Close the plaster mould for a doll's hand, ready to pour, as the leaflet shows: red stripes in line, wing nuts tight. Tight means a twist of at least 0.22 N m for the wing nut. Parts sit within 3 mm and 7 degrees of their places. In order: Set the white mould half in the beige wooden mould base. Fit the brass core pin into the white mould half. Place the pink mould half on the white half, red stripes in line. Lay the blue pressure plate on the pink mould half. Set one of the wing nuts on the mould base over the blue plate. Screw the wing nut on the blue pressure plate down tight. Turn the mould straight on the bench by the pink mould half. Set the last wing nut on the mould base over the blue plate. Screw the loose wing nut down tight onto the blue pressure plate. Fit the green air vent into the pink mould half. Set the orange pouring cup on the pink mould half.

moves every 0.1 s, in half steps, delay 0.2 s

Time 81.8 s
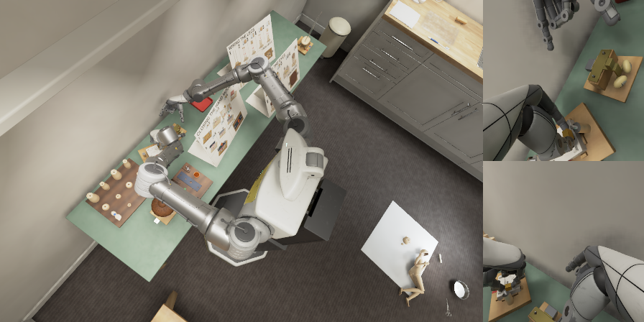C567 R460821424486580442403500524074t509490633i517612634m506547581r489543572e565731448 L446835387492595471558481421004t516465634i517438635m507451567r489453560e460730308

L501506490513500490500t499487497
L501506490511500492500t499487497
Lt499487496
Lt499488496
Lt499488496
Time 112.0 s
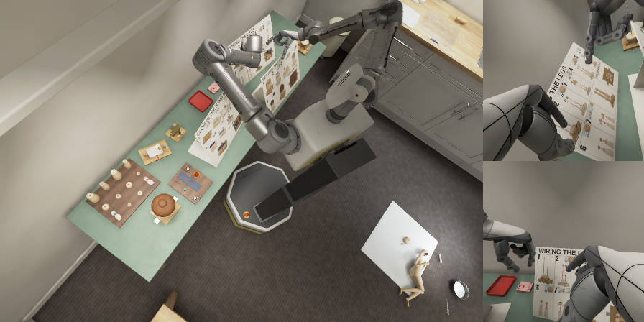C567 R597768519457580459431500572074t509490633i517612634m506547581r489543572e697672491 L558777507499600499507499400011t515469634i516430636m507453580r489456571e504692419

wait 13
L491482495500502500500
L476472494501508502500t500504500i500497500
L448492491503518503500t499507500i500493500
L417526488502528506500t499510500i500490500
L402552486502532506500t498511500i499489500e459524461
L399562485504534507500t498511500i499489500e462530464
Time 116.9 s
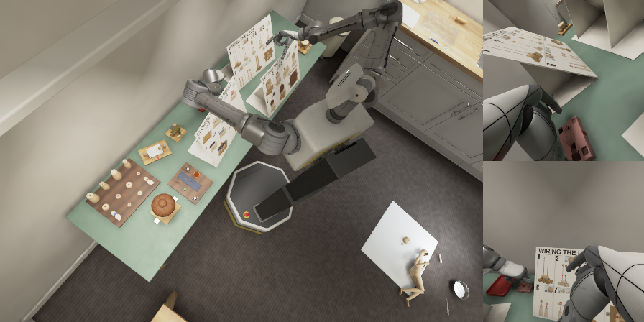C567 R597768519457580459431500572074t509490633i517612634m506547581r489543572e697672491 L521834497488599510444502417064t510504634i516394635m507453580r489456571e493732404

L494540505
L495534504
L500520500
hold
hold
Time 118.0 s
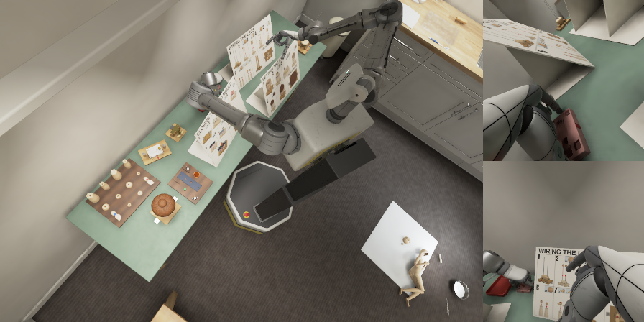C567 R597768519457580459431500572074t509490633i517612634m506547581r489543572e697672491 L520843499488599510444502417061t510502634i516397635m507453580r489456571e497738407

Lt500499500i500505500
Lt500495500i501507500m500500499
Lt500484500i501519500m500500497r500500497
Lt501471498i502528498m500500496
Lt501470497i502528497r500500497
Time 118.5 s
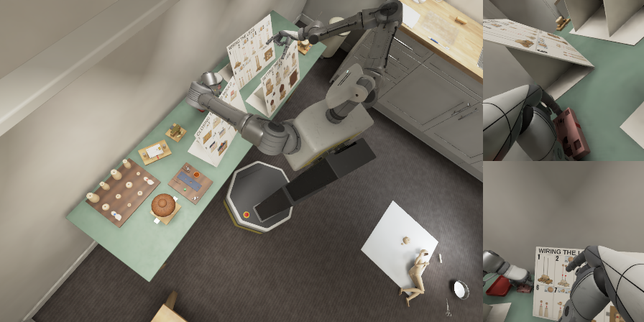C567 R597768519457580459431500572074t509490633i517612634m506547581r489543572e697672491 L520843499488599510444502417050t511496634i516405635m507453580r489456571e497738407

Lt502468496i502530496m500500497r500500497
Lt502468497m500500497r500500497
Lt501470497i502529496m500500497r500500497
Lt501472498i502527497m500500497r500499497
Lt501473498i502526497m500500497r500499497
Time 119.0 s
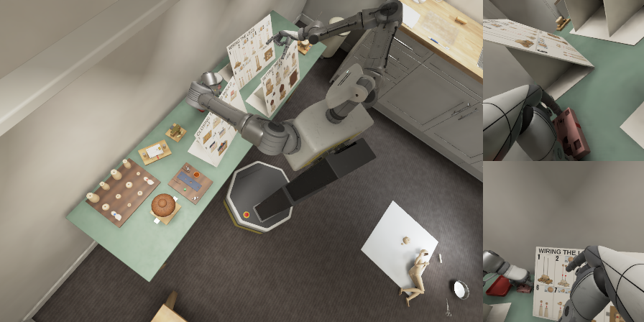C567 R597768519457580459431500572074t509490633i517612634m506547581r489543572e697672491 L520843499488599510444502417048t511494634i516407636m507453574r489456566e497738407

Lt501473498m500500497r500499497
Lt501473497m500500497
Lt501473498m500499497r500499498
Lt501473498i502525497
Lt501474498r500498499
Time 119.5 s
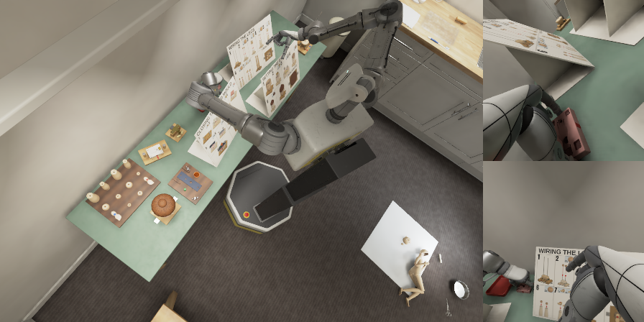C567 R597768519457580459431500572074t509490633i517612634m506547581r489543572e697672491 L520843499488599510444502417048t511494634i516407636m507453570r489455562e497738407

Lt501474498m500499499
Lt501475498i501524498
Lt501476498i501523498
Lt501476498
Lt501476498
Lt501476498i501522498
Lt501477499
Lt501477499
Lt501478499
Lt501477499i502521499
Lt501477499
Lt501476499
Lt501475499i501524498
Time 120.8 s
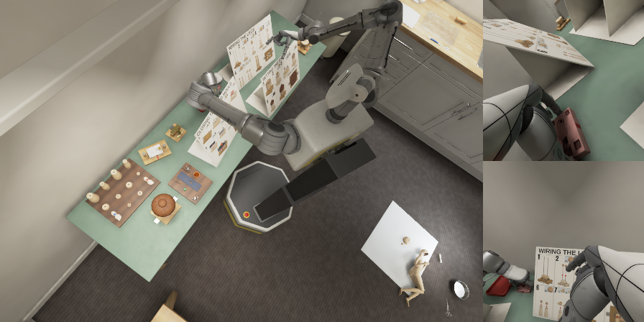C567 R597768519457580459431500572074t509490633i517612634m506547581r489543572e697672491 L520843499488599510444502417049t511495634i516407635m507451567r489453560e497738407

Lt501473498i501527497
Rt500502501i499498501 Lt502471497i502528496
R499484496t501506501i500491502 Lt502470497i502529496
R499462496t502509501i500487502 Lt502470497
R499428493498500501500t502510500i500487500 Lt502471497i502527497
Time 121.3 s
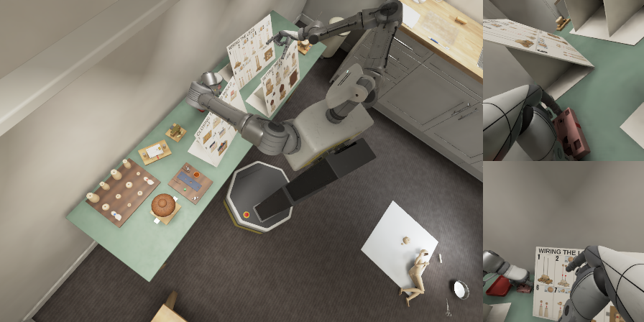C567 R597768519457580459431500572072t509491633i516612634m506547581r489543572e697672491 L520843499488599510444502417049t511494634i517407635m507451567r489453560e497738407

R499400490497500503500t501507500i500497499 Lt502473498i502526498
R498392476487504513500i500498500 L502484496t502474498i502525498
R493402454475510526500t501502498i500498500 L500464497t501474498
R490430435462514539500i500497500 L495436507t502472498i501527497
R487462425455516546500t500501500m500500499r500500499 L487412519t502471497i501528496
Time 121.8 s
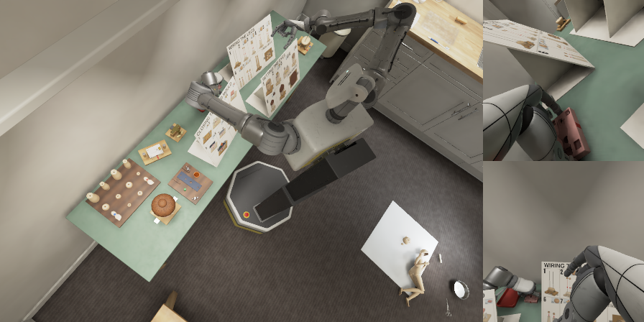C567 R596747516451575455433500574054t511502634i516598635m506547581r489543572e707669486 L520841499488599510444502417049t511494634i517406636m507451567r489453560e496737407

R487488422452516548500t500508500i500492500m500500498r500501498 L484396531t502471497i501529496
R486502423452516548500t500502500i499500500m500499500r500501500 L481388537t502471497
R483510423452518548500t500501500i500502500 L488384526501502494500t502472497i502527497
R478510424451518551500m500500501r500500501e525642508 L498380504503504487500t502473498i502526498
R471510425451518551500e506648513 L514386473505504481500t502474498i502525498
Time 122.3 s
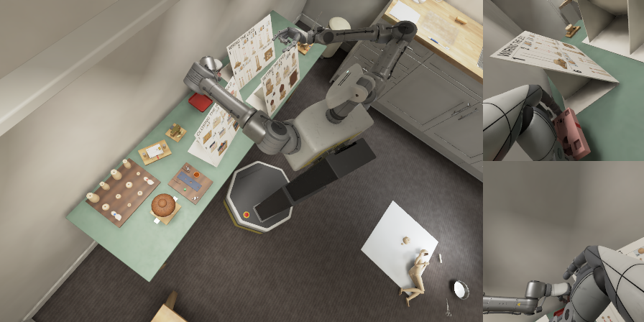C567 R592739498423529443443507582046t512508634i516593635m506547580r489544571e723687484 L516818506488599511444502417049t511494634i516407635m507451567r489453560e496715412

R465512427451518551500 L529396450505506472500t502475498i502524498
R459510430451518551500 L537406435507508468500t502474498i502525497
R456510435450518549500 L540412430506510466500t502473498i502526497
R451510442450518549500 L545412429506510464500t502473498
R448510444450518550500 L548412429506510464500t502474498
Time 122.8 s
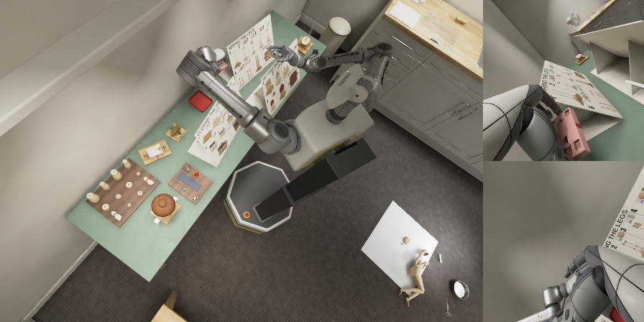C567 R584739481415471456450519585049t511506634i516596635m506547581r489544572e722720486 L523791497509598516442519420049t511494634i517406635m507451567r489453560e491693404

R445516447450520550500 L548412429507510465500t502474498i501525498
R441520448450520550500 L546410430507510465500t502475498i501524498
R439536449453518547500 L545412429507510465500t502475498
R442558455456516544500e386664382 L546412430507510465500t502474498
R452576462463514536500e408628381 L549418431506510464500t502474498i502525498
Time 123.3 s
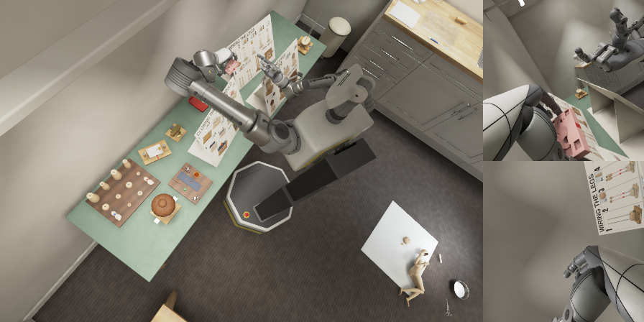C567 R571740470433426491452534581049t511506634i516596635m506547581r489544572e700765480 L535767480539590521445541427049t511494634i516406635m507451567r489453560e483683386

R467584470472512526500e434588396 L552428431506510464500t502474498
R481588480481508518500e460558421 L549470446504508471500t502474498
R488586486488504510500e477536444 L542528470505506481500t502474498
R494582492492502506500e485524460 L534572490501504489500t502473498i502526497
R497578497e491516471 L524586501t502473498
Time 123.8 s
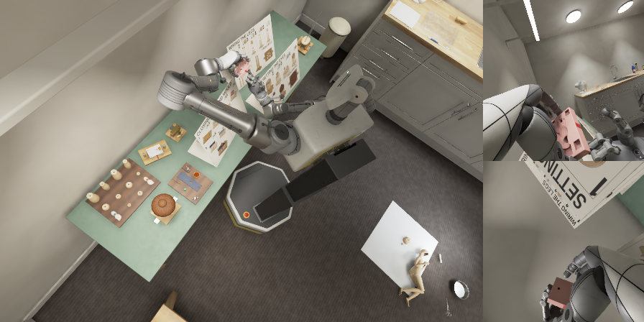C567 R562760463454413517449541576049t511506634i516596635m506547581r489544572e680794453 L548752465562575523454559434049t511494634i517406636m507451567r489453560e479680371

R502576499e493512480 L517576504t502473498i501526497
R503576497e493510482 L513558503t502473498
R503568497e490508485 L510534499t502474498i501525497
R503556497e490506488 Lt502474498i502525498
R502536499e491504492 Lt502475498i502524498
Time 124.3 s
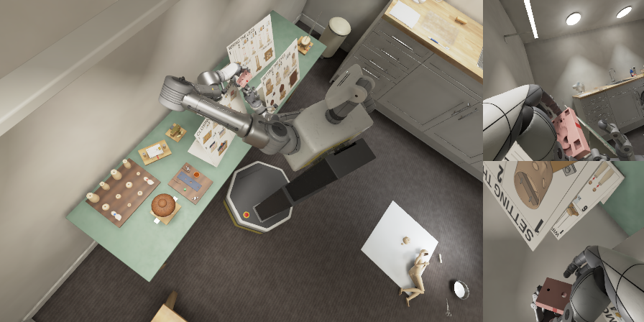C567 R561780463456412519449542575049t511506634i516596635m506547581r489544572e678799446 L552771465566572522455561435049t511494634i516407635m507451567r489453560e477695378

Re495502497 Lt502475498
R503502500 Lt502475498
Lt502475498
Lt502475498
Lt502475498
Lt502475498
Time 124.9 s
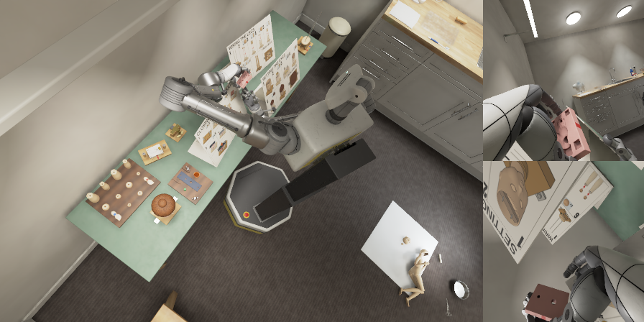C567 R561787463456412519449542575049t511506634i516596635m506547581r489544572e677800444 L552772465565572522455561434049t511494634i516407635m507451567r489453560e477697379

R504498502 L504498499t502475498
R507498505 L506498501t502475498
Lt502475498
Lt502475498
Lt502475498
Lt502475498
R500494500 Lt502475498
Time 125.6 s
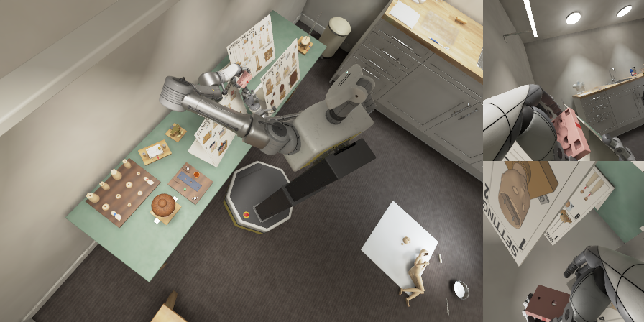C567 R561787464456412519449542575049t511506634i516596635m506547581r489544572e677799444 L553772465565572522455561434049t511494634i516407635m507451567r489453560e477697379

R494482502 Lt502475498
R487470506500498503500 Lt502475498
R481458508501498504500 Lt502475498
R479456510 Lt502475498
R484460508501498502500e483490520 Lt502475498
R491472505 Lt502475498
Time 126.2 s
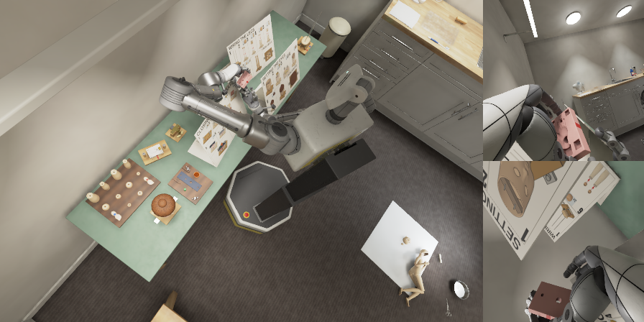C567 R558781465457412519448541575049t511506634i516596635m506547581r489544572e675799445 L553772465565572522455561434049t511494634i516407635m507451567r489453560e477697379

R498486501 Lt502475498
Lt502475498
Lt502475498
Lt502475498
Rt501503500i500497500 Lt502475498
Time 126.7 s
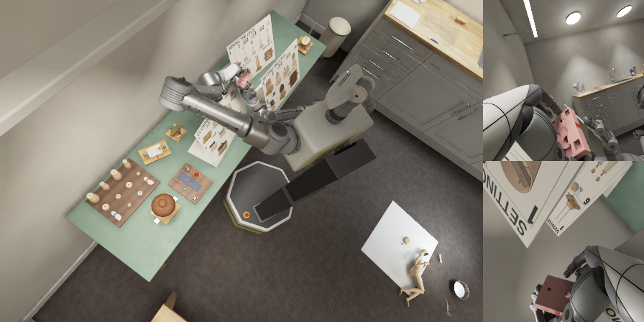C567 R556776466457411518447540575049t511506634i516596635m506547581r489544572e673798448 L553772465565572522455561434049t511494634i516407635m507451567r489453560e477697379

Rt501506500i500493500 Lt502475498
Rt502509500i500490500 Lt502475498
Rt502510500i500489500 Lt502475498
Rt502511500i500494500 Lt502475498
Rt500504500i500495500m500500499r500500499 Lt502475499
Rt500512499i501485498m500500497r500500497 Lt502475498
Rt501522496i502475495m500500496 Lt502475498
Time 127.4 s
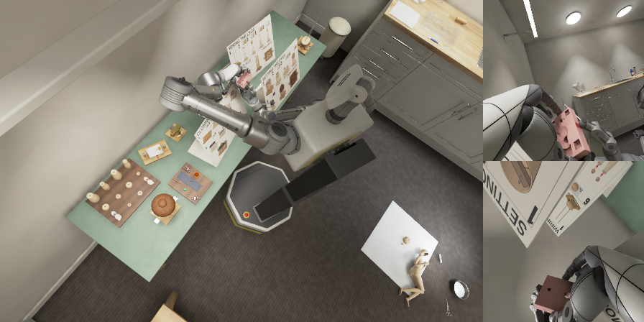C567 R556776466457411518447540575033t513516634i516586635m506547581r489544572e673798448 L553772465565572522455561434049t511494634i516407635m507451567r489453560e477697379

Rt501526495i503473494r500500497 Lt502473498i501525498
Rt502529494i503471493m500500497r500500497 Lt502473498
Rt502529494i503470493m501500497r500500497 Lt502474498
Rt502528494m501500497r500500497 Lt503473498i502526497
Rt502528493m500500497r500501497 Lt502472498
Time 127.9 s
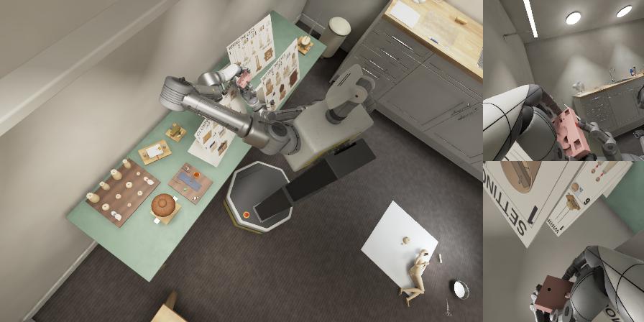C567 R556776466457411518447540575031t513518634i516584635m506547576r489544567e673798448 L553772465565572522455561434049t511494634i516406636m507451567r489453560e477697379

Rt502528493m500500497r500501497 Lt501483499i501516499
Rt502528493m500500497r500501497 Lt500497500i500503500
Rt501528494i504470493m500500497r500501497 Lt500501500i500499500
Rt501528494m500500497
Rt501528494m500501498r500501498 Lt500501500i500499500
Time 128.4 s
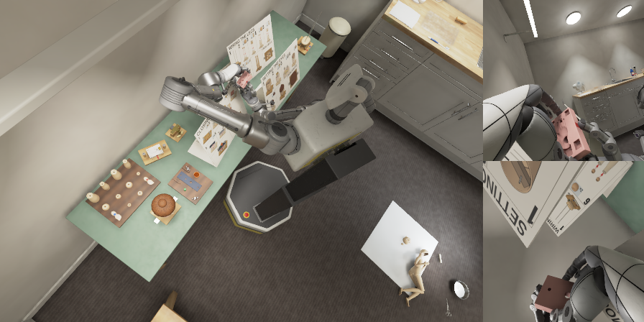C567 R556776466457411518447540575031t513518634i515584635m507547571r489545563e673798448 L553772465565572522455561434050t511495634i516406635m507451567r489453560e477697379

Rt501528494m500501498 Li500499500
Rt501528494 Lt500503500i500496500
Rt501528494 Lt499507500i500491500m500501505r500502504
Rt501529493 Lm500501506r500501505
Rt501529493 Lt499503500m500500506r500501506
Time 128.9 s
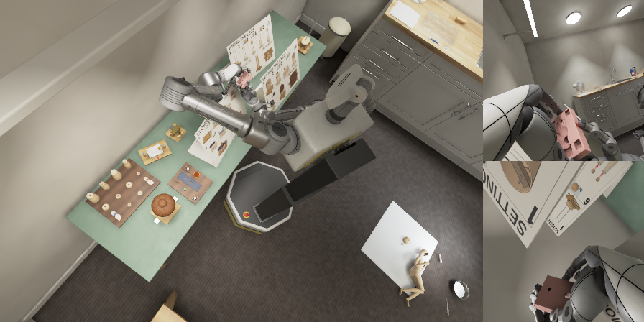C567 R556776466457411518447540575032t513518634i516584635m507548568r489546560e673798448 L553772465565572522455561434054t511498634i516403635m507451567r489453560e477697379

Rt501529493 Lm500500506r500501506
Rt501529494 Lt500499500m500500506
Rt501528494 L500494497m500501505r500502504
Rt501528493 L491486495
Rt501529493 L479474491
